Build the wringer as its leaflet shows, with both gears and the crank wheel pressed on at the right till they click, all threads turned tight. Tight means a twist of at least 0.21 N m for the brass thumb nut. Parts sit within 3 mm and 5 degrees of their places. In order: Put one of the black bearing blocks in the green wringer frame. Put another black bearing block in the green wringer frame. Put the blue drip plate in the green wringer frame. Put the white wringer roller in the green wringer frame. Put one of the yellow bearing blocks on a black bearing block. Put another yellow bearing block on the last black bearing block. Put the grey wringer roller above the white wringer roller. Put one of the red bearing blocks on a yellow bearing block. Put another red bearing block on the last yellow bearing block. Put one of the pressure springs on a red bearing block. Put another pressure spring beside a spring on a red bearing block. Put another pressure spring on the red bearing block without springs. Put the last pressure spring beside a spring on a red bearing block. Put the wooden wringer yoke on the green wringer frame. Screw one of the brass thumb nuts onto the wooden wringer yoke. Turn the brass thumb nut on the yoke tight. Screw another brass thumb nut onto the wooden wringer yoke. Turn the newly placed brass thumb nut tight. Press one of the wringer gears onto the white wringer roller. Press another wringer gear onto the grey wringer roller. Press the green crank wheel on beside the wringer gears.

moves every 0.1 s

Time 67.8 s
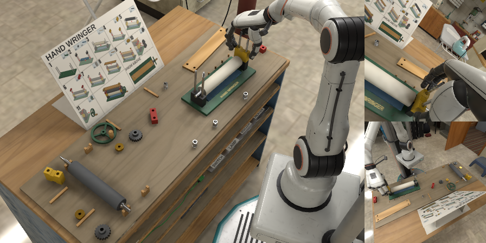C550 R567760554500600501426500567064t521523677i534609678m509609678r486557584l468559576e602653441

R500486499r500500504l502497505
R500473499r500500503l500500504
R499459499500500501500r500500503l500501504
R497451498i500501500r500500503l500500503
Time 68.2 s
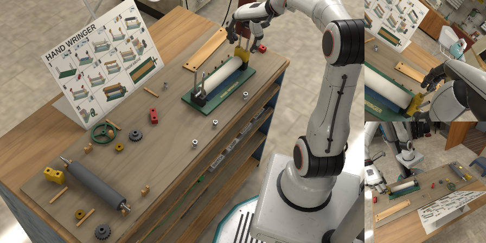C550 R567749554500600501426499567065t521523677i534609678m509610678r486557590l469557582e603652437

R488454490r500500503
R477461481499499500500r500500503l501499501
R467474473499497499500l501500501
R462486470500497499500
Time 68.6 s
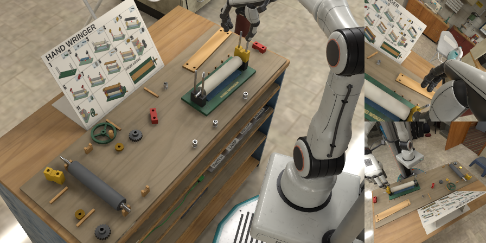C550 R558733547500600501425499566065t521523677i534610678m509610678r486557593l470555584e603651428

R458493467500497500500
R458495466500497501500
R459497466499497501500
R459500466499497501500
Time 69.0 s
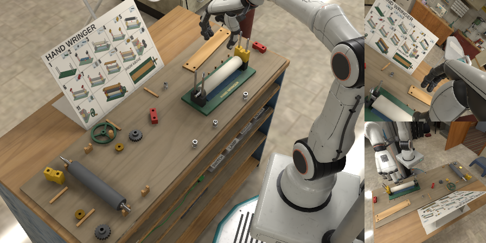C550 R540730533500600501422500563065t521523677i534610678m509610678r486557593l470556584e604650420

R459502467500496501500
R459504467500496501500
R459504467499497501500
R459504467499497501500
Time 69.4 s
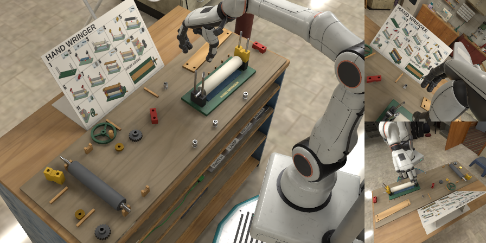C550 R521732518501600501419500559065t521523677i534610678m509610678r486557593l470556585e605650417

R459504467499497501500
R459505467500497501500
R459504467500497501500
R459504466499497501500
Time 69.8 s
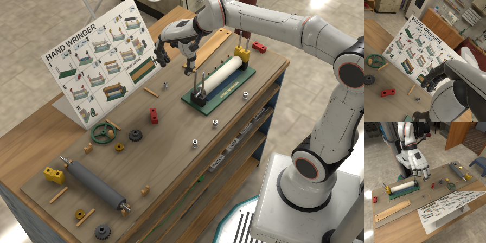C550 R502734504501600501417500555065t521523677i534610678m509610678r486557593l470556585e605650418

R459504467499497501500
R459505467500497501500
R459504467500497501500
R459504467499497501500
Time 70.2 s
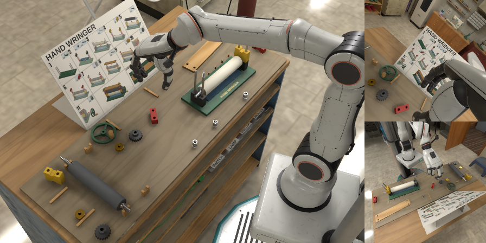C550 R486736492501600501415500552065t521523677i534610678m509610678r486557593l470556585e599651422

R459504467499496501500
R459505467500496502500
R459504468500497502500
R459504467499497501500
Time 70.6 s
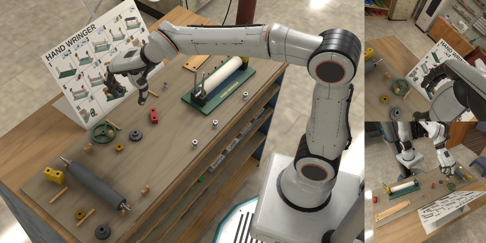C550 R465738475501600501412500547065t521523677i534610678m509610678r486557593l470556585e589652425

R460504468499497501500
R460504468500497501500
R460504468500497501500
R460504468499497502500
